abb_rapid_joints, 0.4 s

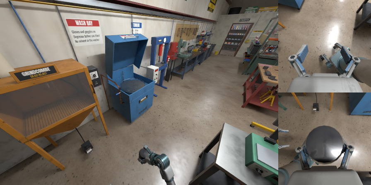R joints -10 6 -10 134 -156 82 -23, 383 -99 1026, 53 46 -71, 65 -76 0, 79. L joints -39 3 -2 116 -141 44 -57, 251 136 836, 55 -46 -70, -64 -77 0, 96. Torso joints 549. Base. Head -10 35. Camera 70 -14 1870, 81 -14 -57, -17 -98 0
T_ROB_R: MoveAbsJ [-9.9,6.1,-9.8,133.9,-155.8,82.1,-22.9], vmax, fine, tool0;
T_ROB_R: g_MoveTo 78.9;
T_ROB_L: MoveAbsJ [-38.8,2.9,-1.6,115.8,-140.8,44.5,-56.9], vmax, fine, tool0;
T_ROB_L: g_MoveTo 96.0;
Set_torso [549.3];
Set_base [0.0,0.0,0.0];
Set_head [-10.0,35.0];

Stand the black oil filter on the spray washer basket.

T_ROB_R: MoveAbsJ [-9.9,6.1,-9.7,134.1,-155.8,82.2,-22.9], vmax, fine, tool0;
T_ROB_R: g_MoveTo 69.2;
T_ROB_L: MoveAbsJ [-38.9,2.9,-1.6,115.9,-140.8,44.4,-57.0], vmax, fine, tool0;
Set_base [131.6,-13.7,-1.7];
